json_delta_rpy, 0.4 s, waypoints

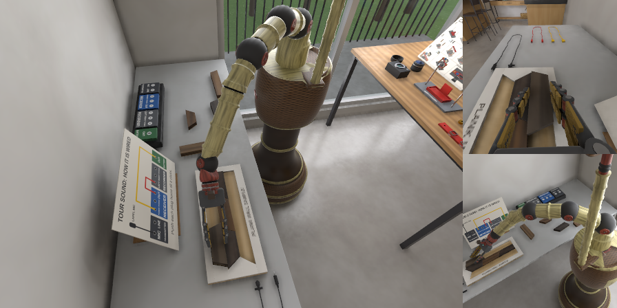R 522 784 62, 0 82 -57, 100 2 3, 48. Base. Camera 528 1132 960, -11 -63 -77, -99 16 0

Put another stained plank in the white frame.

{"arm": {"position": {"x": 0.6, "y": 1.8, "z": -5.6}, "grip": 0.29}}
